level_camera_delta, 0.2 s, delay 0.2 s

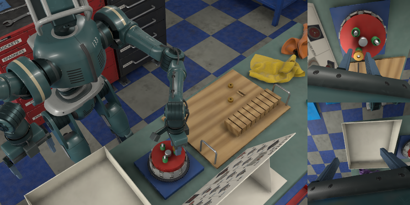R -404 845 539, 0 100 0, 68 0 73, 110. L 22 1040 702, 0 100 0, -32 0 95, 35. Base. Camera 2032, -4 74 67, 100 6 0

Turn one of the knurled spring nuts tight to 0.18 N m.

R500500500 L500500500500401500500 B500500500
